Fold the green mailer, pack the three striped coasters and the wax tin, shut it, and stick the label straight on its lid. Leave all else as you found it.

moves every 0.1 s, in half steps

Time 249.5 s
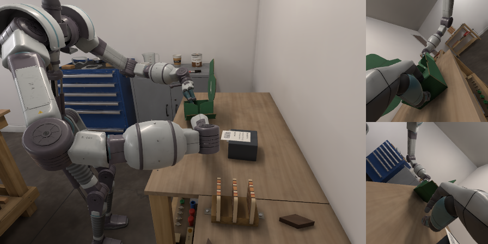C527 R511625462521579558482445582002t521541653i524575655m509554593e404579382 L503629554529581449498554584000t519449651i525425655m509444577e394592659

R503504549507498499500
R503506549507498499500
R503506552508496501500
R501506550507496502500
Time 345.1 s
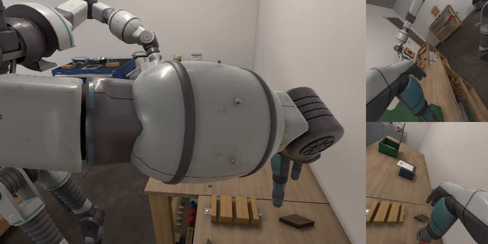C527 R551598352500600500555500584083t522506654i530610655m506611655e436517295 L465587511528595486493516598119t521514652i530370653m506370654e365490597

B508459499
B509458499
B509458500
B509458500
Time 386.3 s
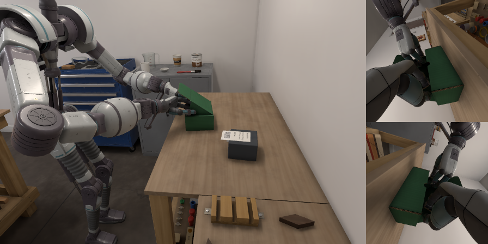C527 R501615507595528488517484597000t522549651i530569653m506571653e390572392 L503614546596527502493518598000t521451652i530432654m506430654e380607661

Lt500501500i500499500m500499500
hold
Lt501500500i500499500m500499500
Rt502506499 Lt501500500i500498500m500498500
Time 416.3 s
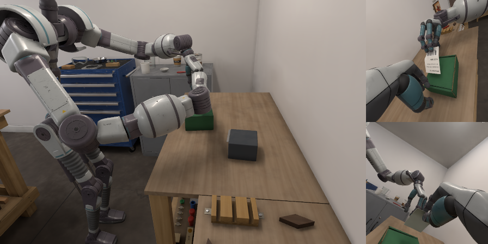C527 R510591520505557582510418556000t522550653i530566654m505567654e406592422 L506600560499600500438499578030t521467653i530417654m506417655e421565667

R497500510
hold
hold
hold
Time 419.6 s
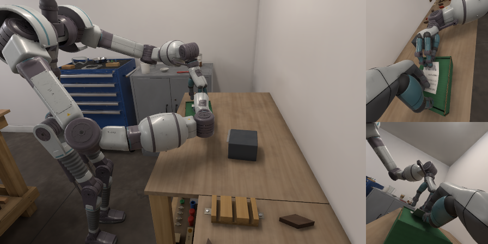C527 R510613514501557582510418557000t522550653i529566654m505567654e404598426 L506613540486598517439478576030t521467653i530417654m506417655e436569645

hold
hold
hold
hold
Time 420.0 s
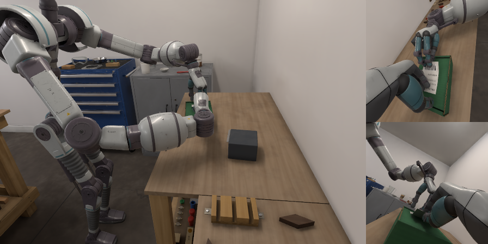C527 R510613515501557582510418557000t522550653i529565654m505567654e404598426 L506614540486598516439479576030t521467653i530417654m506417655e436569645

Rt501507498i500496499 L500500500
Rt501505499m501498499
L499500498
Li501499500
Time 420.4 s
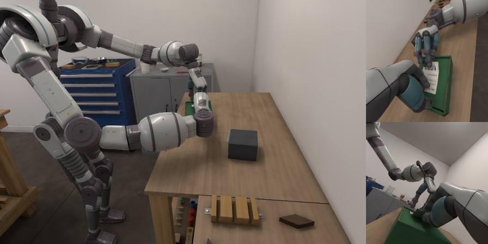C527 R510613515501557582510418557000t522549653i530565655m506567654e404598426 L506614540486598516439479577030t521467653i530417654m506417655e436569645

Rt501506498
hold
hold
L500502500
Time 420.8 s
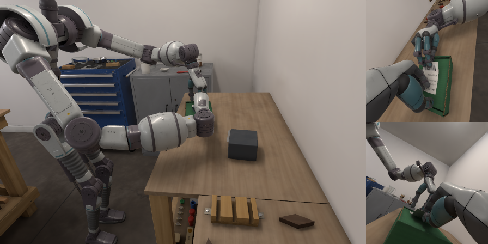C527 R510613515501557582510418557000t522549653i530565655m506567654e404598426 L506614540486598516439479577030t521467653i530417654m506417655e436569645

L500508500i499500501
L500514500
L500516500
L500518503
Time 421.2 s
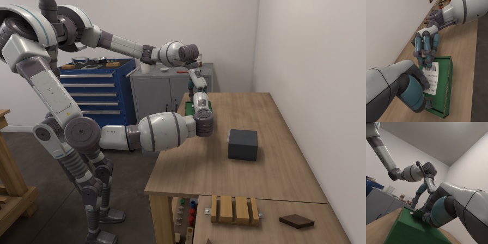C527 R509613514502557582510418557000t522549653i530565655m506567654e404598426 L506614539487598515439480577028t521467653i530420654m506418654e436570645

L499520506i500497501m500499500
L499520506i500495501
hold
Li500494501m500498501
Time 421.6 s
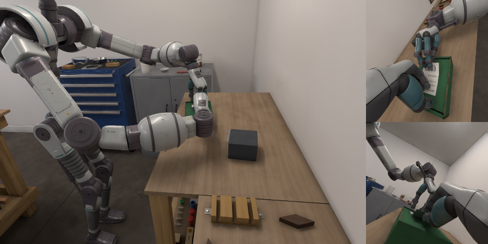C527 R509614514501557582510418557000t522549653i530565655m506567654e404598427 L506615539487598514439481577028t521467653i530420654m506418654e435570645

Rt502507498 Li500493501m500497501
Rt502506498 Li500492501
R503496500t501503499i500498499m500499499 L499520506i500492502
R504494502t499500500i500499500m500499500 L499520506i500491502m500496502
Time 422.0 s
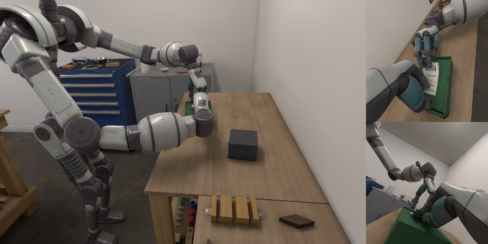C527 R509613514501557582510418557000t522549653i530565655m506568654e404598426 L506615539487598515439481577028t521467653i530420653m506418653e435570645

R504494502t500499500i500501500m500501500
R504494502i500501500m500501500 Li500490503
R503494500 Lm499496502
R503494498i500501500m500501500 Li501490503
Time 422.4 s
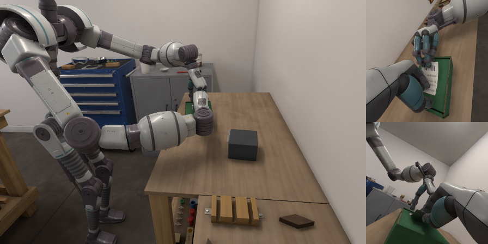C527 R509612515501557582510418557000t521548653i530566655m506569654e404597426 L506614539487598515439481577029t521467653i530419654m506417654e435570645

R504498492t500497500i500503500m500503500 Li501489503m499496502
R503498485t500492500i500508500m500507500
R504498476t500496500i500505500m500503500 Li501488502m500496502
R504496466500502500500t501495499i500506500m500505500 Li500488502
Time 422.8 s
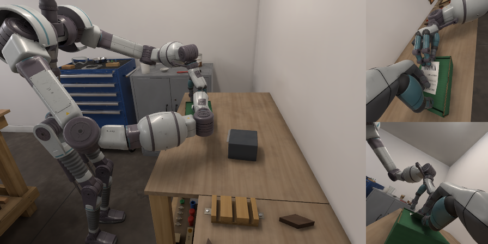C527 R509612513501557582510418557012t521541654i530572655m506574654e404597426 L506614539487598514439481577031t521467653i531416655m505415655e435570645

R504494453t501493499i500507500m500506500
R502492442t501492498 L501524507m500499501
R503490446t500494499 L501524507i499495501m500501500
R504492463t500497499 Li498500501m500503499
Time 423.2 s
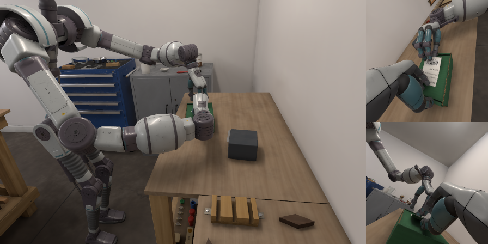C527 R509611506502557582511418556026t522533653i530579655m506579654e402596422 L506614538488598513439482578036t521467653i531408656m505414656e435570645

Rt499499499 L500526510i498503500
Rt499501499 L500524510i498505500m500502499
R506498488 Li498506499
R507498489t499502500 Li499507499
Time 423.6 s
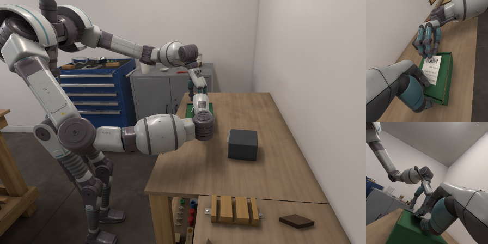C527 R509611504502557582511418556025t522534652i530579655m506580654e402596421 L506614538487598513439482577032t521467653i529413655m506416655e435570645

R508500497t499502500 Li499505500
R509502505t499502501 Li500505500
R509502508t499502501 L497522510
R509502508 L497524510i500504499
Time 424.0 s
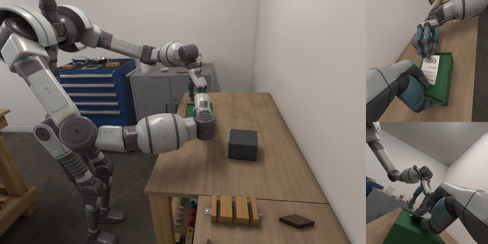C527 R511611504502557582511418557023t521535653i530579655m506580654e404595422 L506614538487598514439481577031t521467653i530415655m506416655e435570645

R508504507t500502500 Li500504499
R508502504 Li500504499
R505502503
L499522508
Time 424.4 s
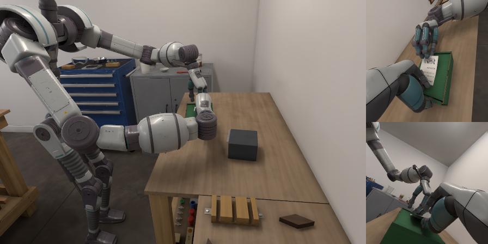C527 R512611505502557582511418557022t521537653i530579655m506580654e405595423 L506615538487598514439481577029t521467653i530418654m506417654e435570645

L497524510
Li500501500
hold
Rt501500500 Li500500501
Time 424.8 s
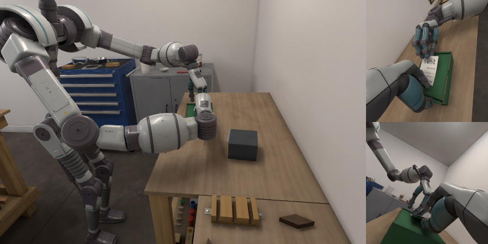C527 R512611505502557582511418557022t521537653i530579655m506580654e405595423 L506615538488598514439481577029t521467653i530419654m506417654e435571645

R504502502
hold
Rt500499501 Li500499501m501499501
hold
Li500498501m500498501
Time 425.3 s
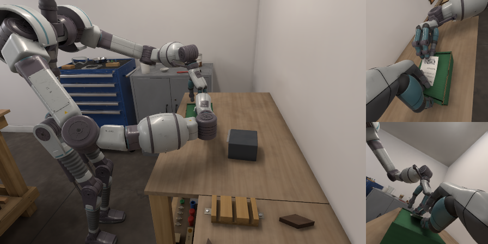C527 R512611505502557582511418557023t521536654i530579655m506580654e405595423 L506614539488598514439481577029t521467653i530418654m506417654e435570645

hold
hold
L498510507i500497501
Rt500501499 L498492507504502502500
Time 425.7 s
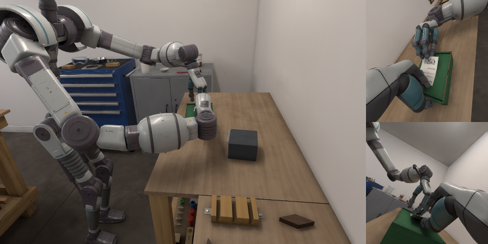C527 R512611505502557582511418557023t521536654i530579655m506580654e405595423 L506614539487598514439481577031t521467653i530417655m506416655e435570645

L499486508499504498500t500504500i500494500m500495500
L499484506492506493500t500501500i500499500m500500499
L497494505488508492500t500503500i500498499m500498499
L495504504487510493500t500501500i500501500m500501500
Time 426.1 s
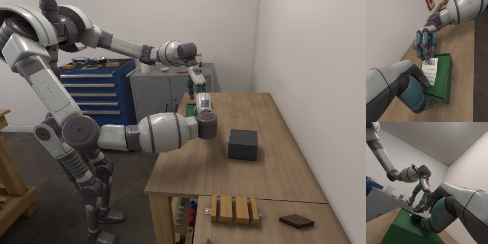C527 R512611505502557582511418557022t521537653i530579655m506580654e405595423 L506612540492599510441487580035t521469653i530414655m506414654e433570649

R500506500500498500500t500499500 L495508504484512492500t500504500i500497500m500497500
R498506501 L498510504484510492500t500501500i499500500m500499500
R498504501501496502500 L498510504484510492500t500504500i500497500m500496500
R497504502501496502500 L497510505484510492500t501500500i500500499m500499500
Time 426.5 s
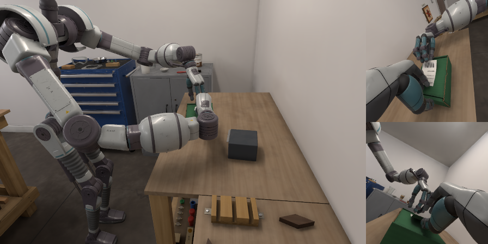C527 R512611505500557582510418557023t521536653i530579655m506580654e406594424 L506613540499600498448501586040t521472653i529412655m506411654e428573653

R497504502500496500500 L497510505485510491500t500504500i500496500m500497500
R497506502498496501500 L495512504485510491500t500501500i500499500m500501500
L497510502483510491500t500504500i500496500m500497500
R499504498500498500500 L498510504484510492500t500501500i501500500m500499500
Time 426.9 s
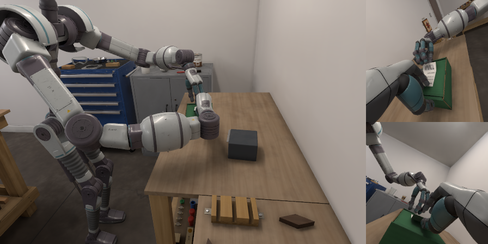C527 R511611506498557582509418557023t521536653i530579655m506580654e407594425 L506614540504599488454513588044t521474653i530410655m506410654e422577657

L497510505484510492500t500504500i500497500m500496500
R500502500t501501500 L498508504485510491500t500501500i500499500m500499500
L497510505485510491500t500504500i500496500m500496500
L498512504485510491500t500506500i500494500m500494500
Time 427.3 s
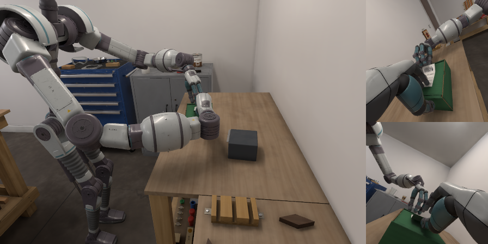C527 R511611506498557582508418557022t522537653i530579655m506580654e407594425 L505615541509596475463526589051t521478653i530406655m506406655e418580660

L498510504488506494500t500509500i500491500m500491500
Lt500511500i500489500m500490500
L500502500t500511500i500489500m500489500
Lt500512500i500489500m500489500
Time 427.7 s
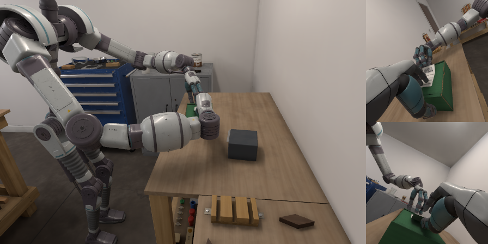C527 R511611506498557582508418557022t522537653i530579655m506580654e407594425 L505616541511595471465531589076t521490653i530393655m506394655e415581661

Lt500509500i500492500m500491500
hold
R498502501t500499500
R497502500 L497504500
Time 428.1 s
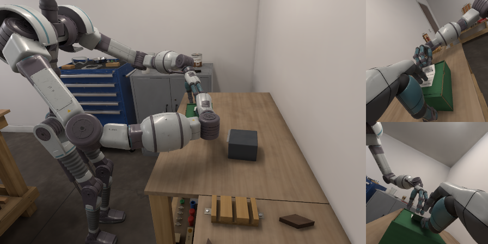C527 R511611506498557582508418557022t521536653i530579655m506580654e407594425 L505616541511595471465530589090t521497653i530387655m506387655e415581661

L497504500500502500500
hold
hold
Rt501500501
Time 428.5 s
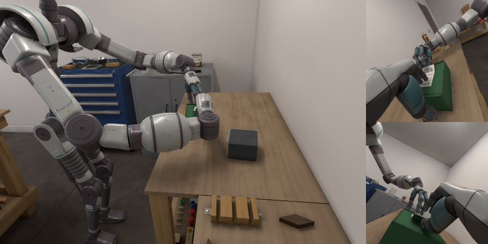C527 R511612506498557582508418557023t521536653i530579655m506580654e407594425 L505616541510595471466531589090t521497653i530387655m506387655e415582661

L502500499t500502500i500498500m500498500
L502500493503504500500t500503500i500496500m500497500
Rt501501500 L506498488507508502500t500501500i500498500m500499500
L506496485510512503500t500504500i500496500m500496500
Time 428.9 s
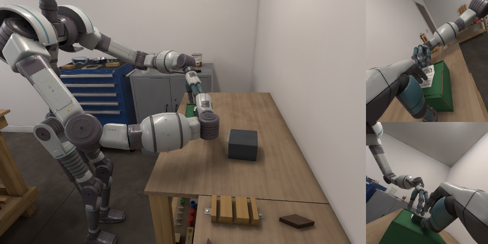C527 R511612506498557582508418557023t521536654i530579655m506580654e407594425 L506616539509596474469528591095t521500653i530385655m506385655e417581659

L507496487510512503500t500502500i500498500m500498500
L506498485508512504500t500505500i500495500m500495500
L507498487508512504500t501501500i500498500m500498500
L507498487510512503500t501504500i500496500m500495500
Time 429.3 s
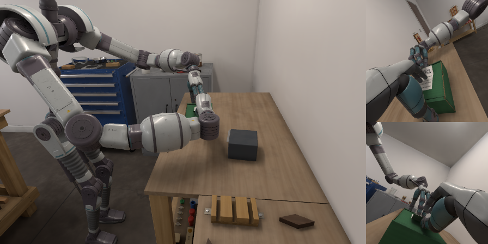C527 R511612506498557582508418557022t521536654i530579655m506580654e407594425 L507616537505598478476522595103t521504653i530380655m505381655e423579654

Rt501500499 L506500485510510503500t500502500i500499500m500498500
L504512486507506502500t500505500i500495500m500495500
L501522489503504500500t500505500i500495500m500495500
L499520496
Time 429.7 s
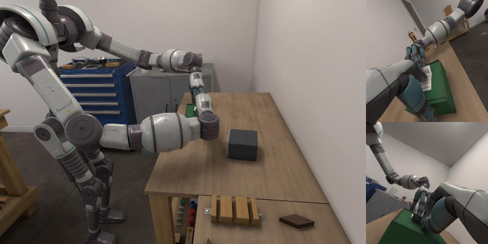C527 R511612506498557582508418557022t522536653i530579655m506580654e407594425 L508618534503598483481518597115t521510653i530374655m505375654e427579650

hold
R500500500t499500500
Lm501499500
L502506499
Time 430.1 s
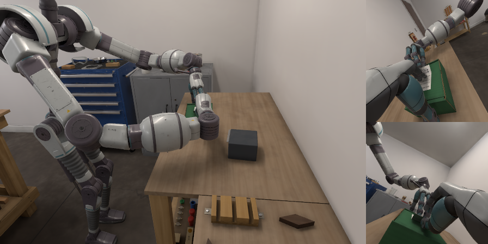C527 R511612506498557582508418557022t521536653i530579655m506580654e407594425 L508618534504598482481518596116t521510653i530373655m505374654e426579650

L502512499
L500516500
L498522501
L500524500m500500501
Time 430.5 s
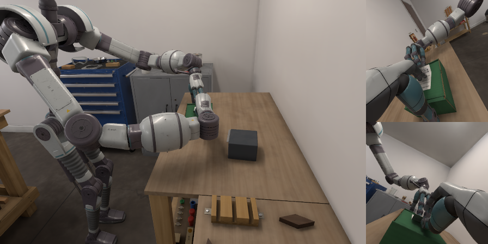C527 R511611506498557582508418557022t521536653i530579655m506580654e407594425 L508619535505598480481520596117t521510653i530373655m506372653e426580650

L499526498
L500528497m500501502
L500528497m500502502
L500528497m500502503
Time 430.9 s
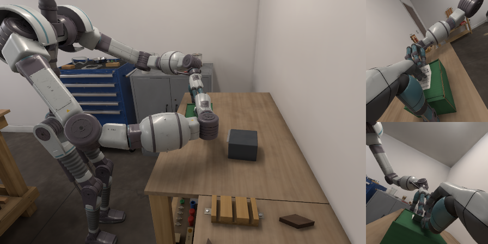C527 R510612506498557582508418557022t521536653i530579655m506580654e407594425 L508620535506597478481523596117t521510653i530373655m506372653e425581651

L500528497i499501500
Lm500503503
hold
hold
R504498486 Lm500504503
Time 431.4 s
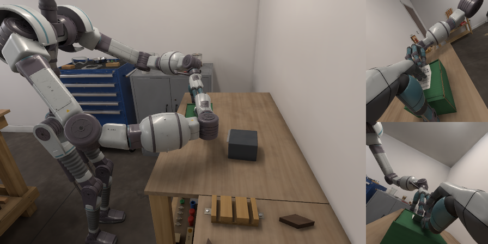C527 R510612506498557582508418557022t521536653i530579655m506580654e407594425 L508620535506597477481523595117t521510653i529374655m506372654e424581651

R503496472 L500530497
R501494456 L499532496
R500494452 L499532496
R503498465 Lm500505503
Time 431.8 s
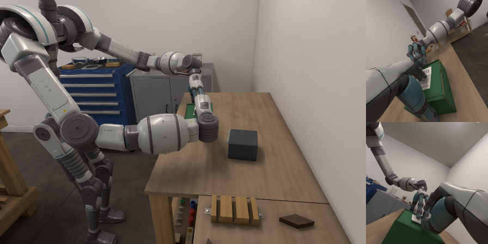C527 R510610499498557582508418557022t521536653i530579655m506580654e405593421 L508620535507597477482524595117t521510653i529374655m506372654e424582651

hold
hold
L500534497m500505503
hold
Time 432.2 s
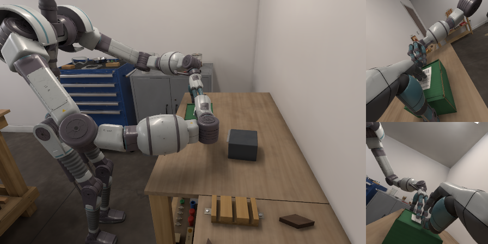C527 R510610497498557582508418557022t521536653i530579655m506580654e405592421 L508620535507597477482524595117t521510653i529374655m506372654e424582651

Lm500506503
R508502497
R512502496 Lm500507503
hold
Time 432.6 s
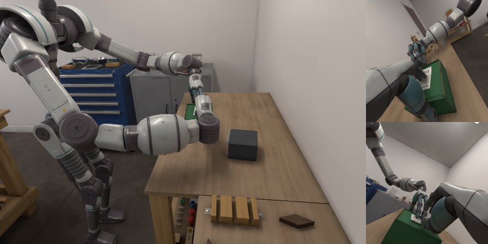C527 R510610497498557582508418557022t521536653i530579655m506580654e406592421 L508620535507597477482524595117t521510653i529374655m506372654e424582651

hold
hold
R497518461499504496500 L499514496m500507503
R490536429500506490500 L499494496516500510500t500497500i501502500m500505502
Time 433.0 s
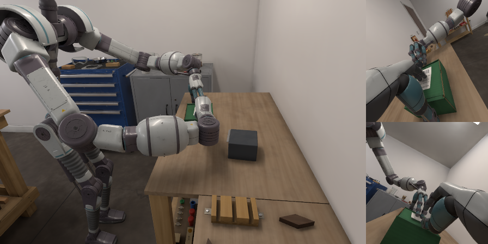C527 R510611495499558582507418557022t521536653i530579655m506580654e405592420 L508619535506597477482524595117t521510653i529374655m505372655e424582651

R486548419500506490500 L501480494522496511500t500498500i501501500m500501500
R488546440501504492500 L498474494527492509500t500495501i500502501
R492548468501502494500 L498472497527488509500t500492502i500505501m500501499
R495550494 L494480499525488509500t500492502m500502500
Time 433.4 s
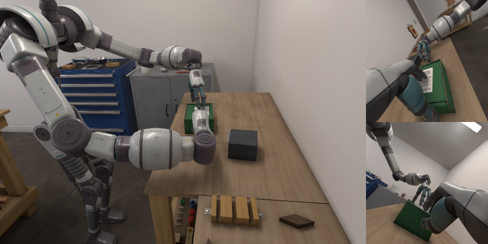C527 R508620481506557582504418557022t521536653i530579655m506580654e400594417 L507614534502600492476508597109t522505654i530377655m505374655e430575649

R499548508e503516523 L497486500522488508500t500501499i500498499m500500499
R502544509e505516522 L499490498521488507500t500501499i500498499m500502500
R502532512498500501500e502510516 L498494497517488505500t500498499i500502499m500505500
R502514512 L498496497514488504500t500492500i500508500m500509500
